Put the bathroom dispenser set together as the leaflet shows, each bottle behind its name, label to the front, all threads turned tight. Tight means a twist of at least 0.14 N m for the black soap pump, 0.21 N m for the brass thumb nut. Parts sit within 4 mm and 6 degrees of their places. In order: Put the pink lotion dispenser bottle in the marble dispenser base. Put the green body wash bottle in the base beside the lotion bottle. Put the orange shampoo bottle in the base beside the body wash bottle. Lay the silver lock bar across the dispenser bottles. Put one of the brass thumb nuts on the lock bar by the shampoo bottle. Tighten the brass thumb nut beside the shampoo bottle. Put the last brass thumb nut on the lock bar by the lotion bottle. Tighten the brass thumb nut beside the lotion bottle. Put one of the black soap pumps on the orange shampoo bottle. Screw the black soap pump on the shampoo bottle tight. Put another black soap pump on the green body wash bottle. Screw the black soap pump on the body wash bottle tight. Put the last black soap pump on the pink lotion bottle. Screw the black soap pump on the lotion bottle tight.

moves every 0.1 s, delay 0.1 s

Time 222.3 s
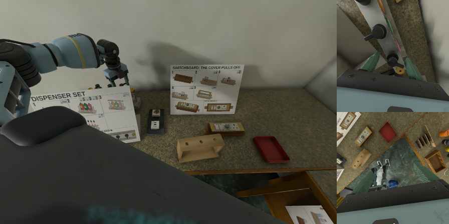C549 R619524276501600500590499457110e611483200 L430606387500600500544500590070e394536321 E525550

L500500500500445500500
L500500500500445501500
L500500500500444501500e502496501
L500500500501446500500
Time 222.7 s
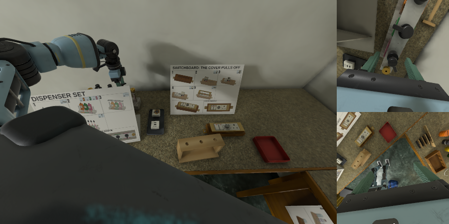C549 R619524276501600500590499457110e611483200 L430606387499600500463500593070e395535321 E525550

L500500500500454500500
L500499500500464500480
L500500500500480500500
hold
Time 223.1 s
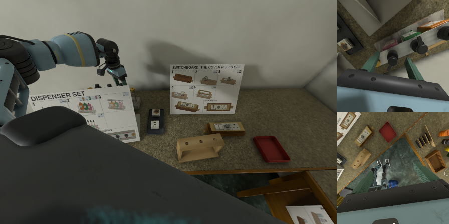C549 R619524276501600500590499457110e611483200 L430605387500600500416500554057e395535321 E525550

L500501500500499500500
hold
L500505500
L500509500500500500460
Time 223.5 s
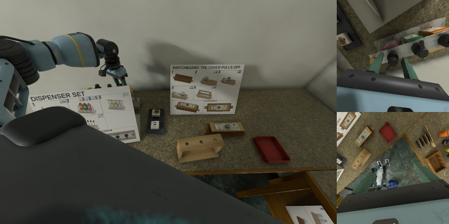C549 R619524276501600500590499457110e611483200 L430606387500600500415500552050e395535321 E525550

L500508500500500500460
L500503500500500500460
L500500500500501500469
hold
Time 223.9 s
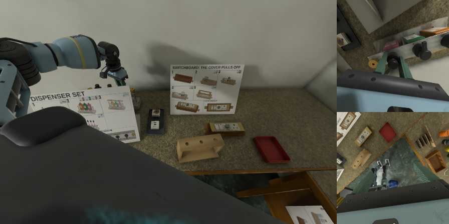C549 R619524276500600500590499457110e611483200 L430608387500600500415500552031e395536321 E525550

L500500500500500500500
hold
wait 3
L500500500500514500500
L500500500500529500500
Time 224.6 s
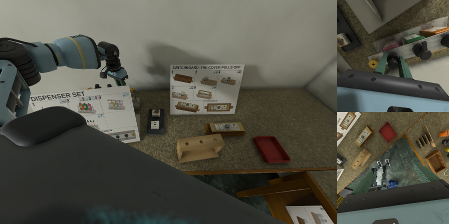C549 R619524276501600500590499457110e611483200 L430608387500600500416500555031e395536321 E525550

L500500500499542500500e501498499
L500499500499550500500
L500499500500554500500
L500499499500555500500
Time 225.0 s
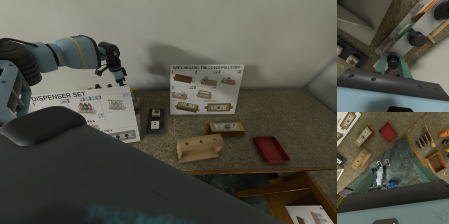C549 R619524276501600500590499457110e611483200 L430608387499600500466500594031e395536321 E525550

L500499499499555500500
L500499499499556500500e500499500
L500499499499556500500
L500499499499555500500
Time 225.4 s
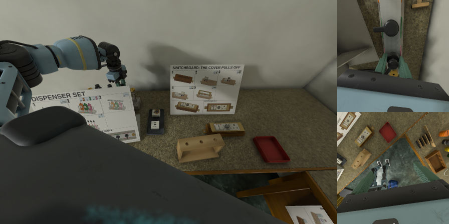C549 R619524276501600500590499457110e611483200 L430608387499600501547499588031e394537321 E525550

L500499499499555500500
L499499499499555500500
L499499499499555500500e500499500
L499499499500554500500
